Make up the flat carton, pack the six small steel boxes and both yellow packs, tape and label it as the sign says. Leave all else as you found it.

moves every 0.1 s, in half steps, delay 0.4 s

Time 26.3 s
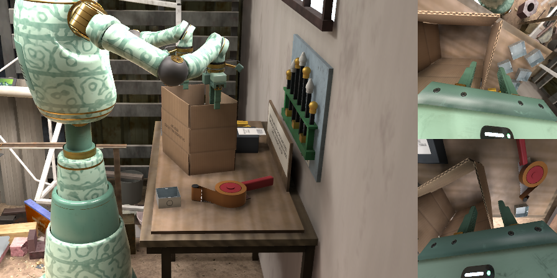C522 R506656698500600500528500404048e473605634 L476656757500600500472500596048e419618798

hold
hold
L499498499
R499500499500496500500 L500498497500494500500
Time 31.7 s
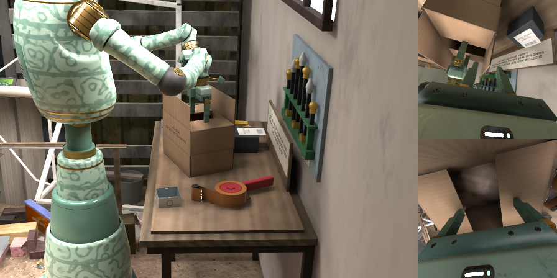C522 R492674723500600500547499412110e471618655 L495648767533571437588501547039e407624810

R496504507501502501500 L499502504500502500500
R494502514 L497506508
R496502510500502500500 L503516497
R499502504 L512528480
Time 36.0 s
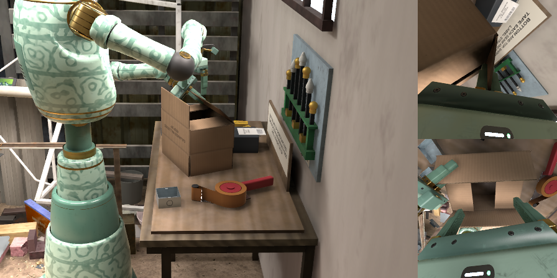C522 R485647722500600501574500433110e477606652 L496668750577549461562428532003e385645794

R476500498500412500500e489520503
R479502498500420500500e493512501
R486522497499446499500e492514497
R494540500499472499500
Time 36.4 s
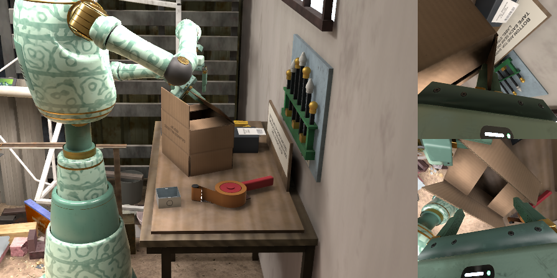C522 R480647722500600500599500487110e476610652 L496668750578549461562428532003e385645794

R507534504500490500500
R520520509
R531510515
R536504520
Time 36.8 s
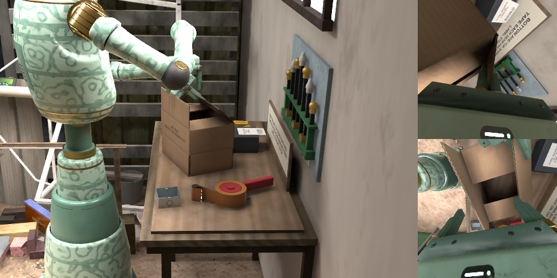C522 R476650721500600500590500544110e472615652 L496668750578549461562428532003e385645794

R538504522499500504500
R536508520497500508500
R522516514493502515500 L499502499
R507522507490502518496
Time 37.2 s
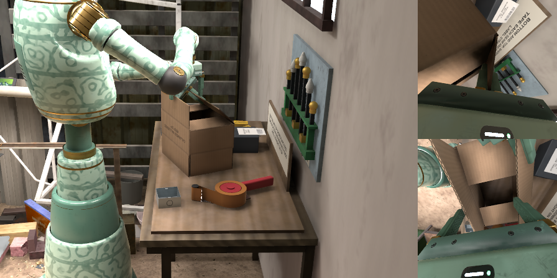C522 R481654724500600500589500546110e471617655 L496668750578549461562428532003e385645794

R504520504 L496504496500502497500
R510516504501502496483e487520507 L497504494501502496500
R510514504506502489500 L497504494503502494500
R510514504507502487486 L497504497503500494500
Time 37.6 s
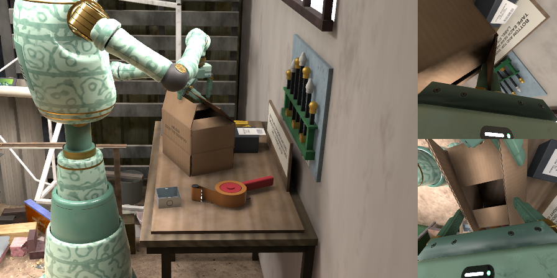C522 R486657727490599495588512546110e473615662 L497668751578549461562428532003e385645794

R508514503507502485500 L497504497504500493500
R506512503509502486492 L499504499504500493527
R504510501511502492500
R500506500514502500497 L497500500
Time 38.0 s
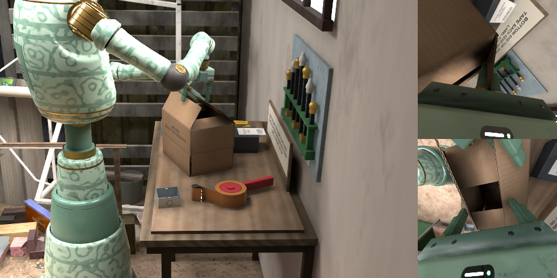C522 R488659727490599495588512546094e471618663 L496668751579547461560426531003e384645794

R500506500521500507500 L479490510
R501504499525500512500 L454478519
R500504497528502515500 L433466529
R500504497529502513500 L425458534
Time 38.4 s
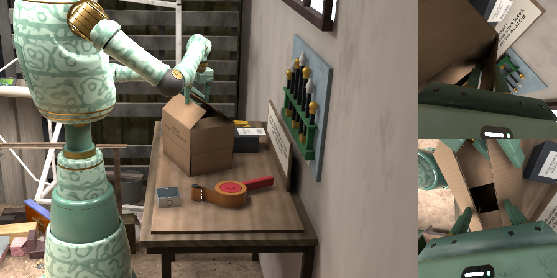C522 R489661728497600502589501546071e468622660 L496669751581544462556422529029e383646794

R500508497525502512500e471528478 L423456536498498510500e439496534
R500512497520502509492 L433458532497496520540e463492528
R499520499511500506500 L464468515495494541500e522490517
R499526499503500503490 L492480500492492561500e583484506
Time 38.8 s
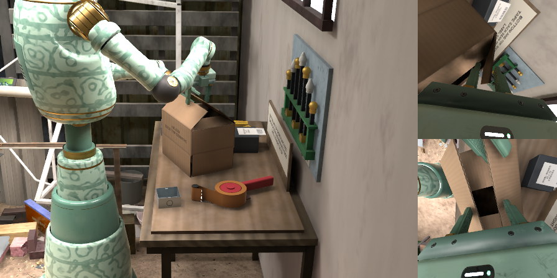C522 R489661728488597522589501546070e464627654 L485663755581544463556422529030e370646801

R500534497499500501491 L506484494490490571500e617474500
R501534499499502501492 L506484494492488572500
R499534499 L503480494495488569500
R496534499499500499486 L502478493495490564500
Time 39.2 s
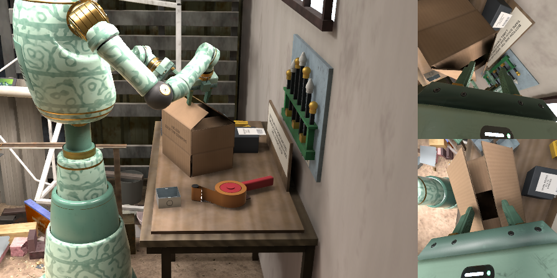C522 R489662728483593534589500546053e460630652 L473655760571560464570437533070e373644804

R497534497 L501480496495492549500
R499530499499500501496 L503488494497496534500
R499524499 L506510486503498520500
R499518499 L515530472510500510500
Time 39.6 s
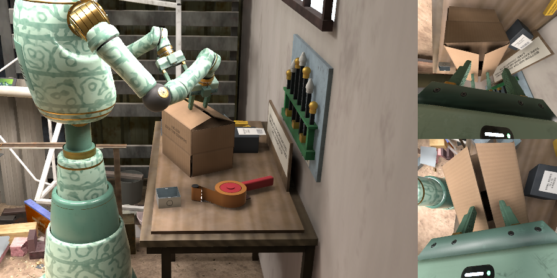C522 R489667728483592534589500546051e458632652 L474652759537586465588480543070e397634805

L525552454515500507500e531504442
L531566442518500510500e535502427
L531566442518500510500e535496427
L528558451517500506500
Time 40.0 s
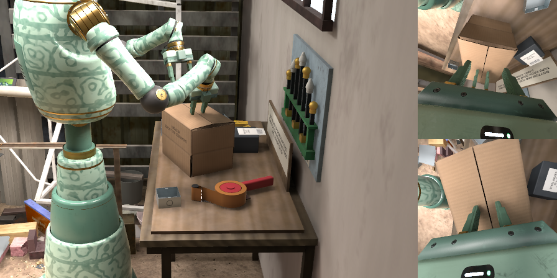C522 R489672728482593534589500546035e456633653 L475652756518592466589500546070e406629803

L517548466511500503500
L510540482
L506536492
L504530493
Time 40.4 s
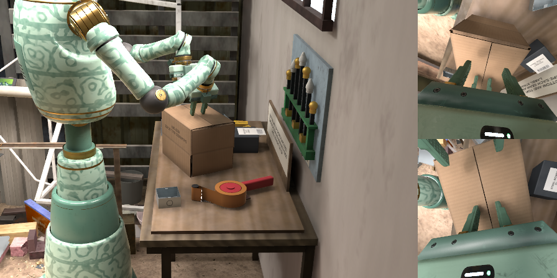C522 R489672728482593534589500546035e456633653 L481666745510597478589501546070e414628788

R499504501 L501522496
hold
hold
R503478497499510499500 L501508496
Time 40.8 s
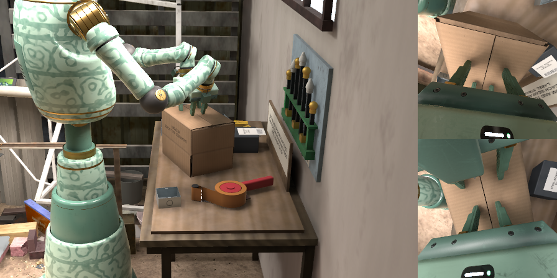C522 R489673728482593533589500546036e456634653 L483673741510598481589500546070e414628784

R507452490497522500500 L500498497
R517430466494534500500 L500498497
R525422440492544500500e525464445 L500500497
R534430417492546500500e517460431
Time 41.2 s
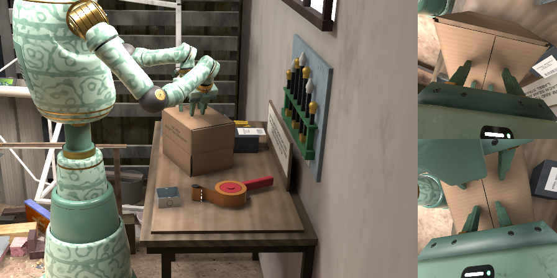C522 R489672728483593533589500545036e456633652 L483673741509598482589500546070e415628784

R543444403493546501500e508458422
R547466396496548501500e494464419
R550492396497550500519e480476425
R554530409499550499500e465498444
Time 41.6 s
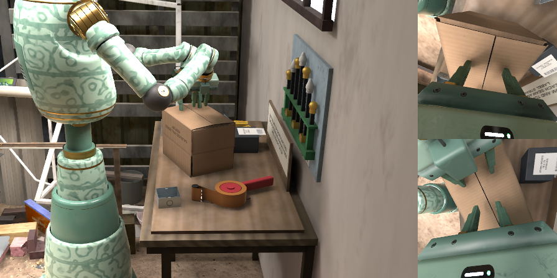C522 R493658719493595532598501519036e461626641 L483672741510598482589500546070e415628784

R554564420501548499500e457518464
R551582429503546497500e454530478
R551588431501546496500
R551590431501546496500
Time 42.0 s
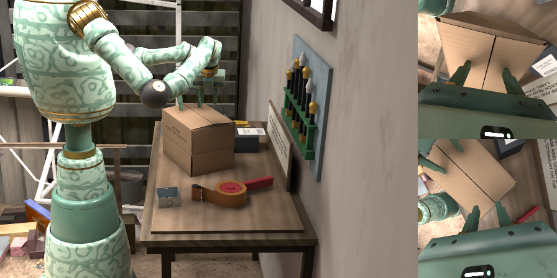C522 R503653697504595530598501483053e457621626 L483672741510598482589500546070e415628784

R552590430504544496500
R552588430504544496500
R549588433501546496500
R546588433501544496500
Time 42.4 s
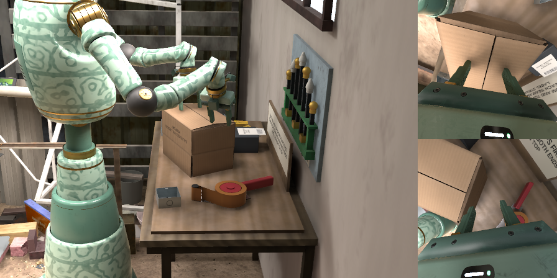C522 R514670682516595528587500450055e448627623 L483672741510598482589500546070e415628784

R543582438503542497500
R535562452501532496500
R522542468500522497500
R510522485
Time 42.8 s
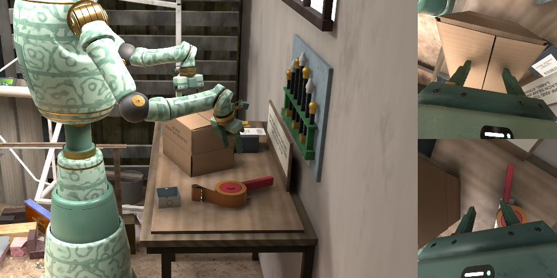C522 R524686668526594524568500427055e445631624 L483672741510598482589500546070e415628784

R504508496
hold
hold
hold
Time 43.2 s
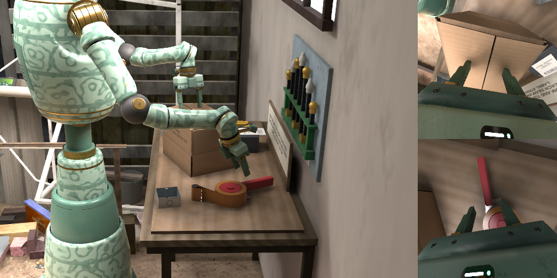C522 R531700657533593518548500412055e446633629 L483672741510598482589500546070e415628784

hold
R507516507500502500500
R513532513
R517546517
R518554516
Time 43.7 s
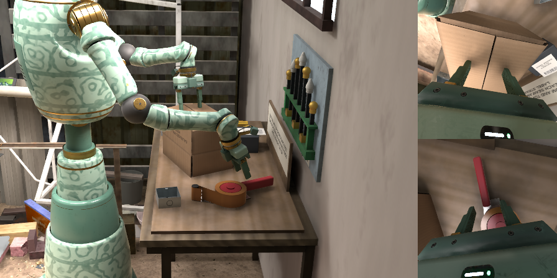C522 R532701657533593518548500412055e446633629 L483672741510598482589500546070e415628784

R518554516
R517548514
R514540512
R510530507
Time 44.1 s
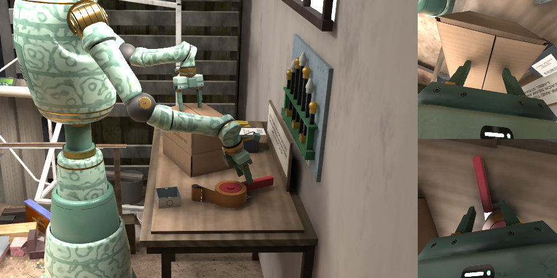C522 R535710660533593518547500412055e451634638 L483672741510598482589500546070e415628784

R506516503
R501506501
hold
R500500500500502500460
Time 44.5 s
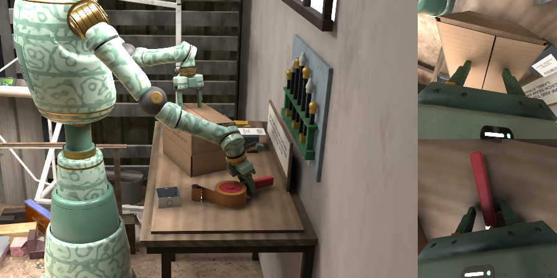C522 R538719662533593518547500412055e458631648 L483672741510598482589500546070e415628784

R500500500500502500460
R500500500500500500463
hold
hold
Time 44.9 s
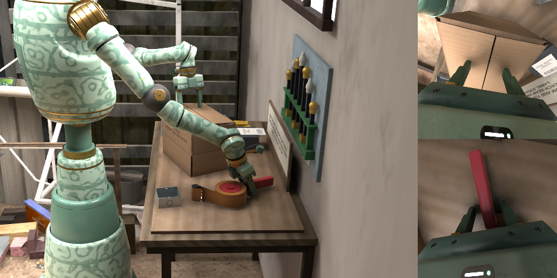C522 R539720662533593517546500411037e459631649 L483672741510598482589500546070e415628784

R501500499
hold
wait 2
R500500500
Re506492492
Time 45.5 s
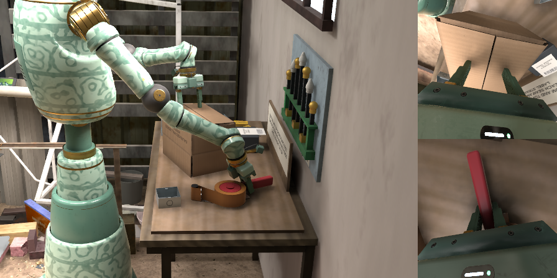C522 R539720662534593517546500411022e459631649 L483672741510598482589500546070e415628784

hold
Re509486486
R501498501e513484485
Re513484487
Re511486492
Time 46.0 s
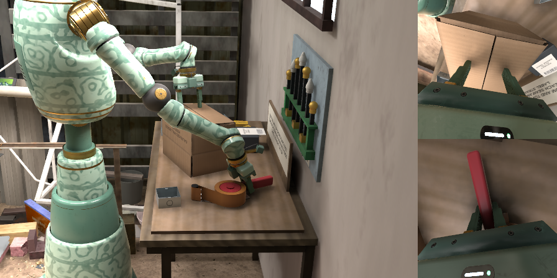C522 R539720662534593517546500411022e459630648 L483672741510598482589500546070e415628784

Re511486492
Re513486493
Re513486496
Re513484496
